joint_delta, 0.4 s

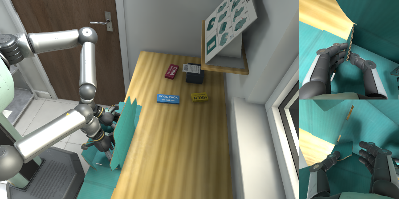R joints 91 2 -102 77 -72 -12 40, 601 52 868, 29 2 -96, -55 83 -15, 48, tips 0 -33 145, 23 33 147, 0 33 147, -23 33 146. L joints 88 43 -117 115 -51 -57 -96, 592 224 841, 71 13 -70, 33 -93 17, 0, tips 0 1 141, 23 -10 144, 0 -15 146, -23 -19 146. Torso joints 709. Base. Camera 888 -353 1810, -17 63 -76, 96 27 1

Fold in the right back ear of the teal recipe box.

R564547516600470547331541t500476500i500519500m500518500r500519500 L497500494491517516483500t500484490i500510497m500511496r500510496 T499 B500500500
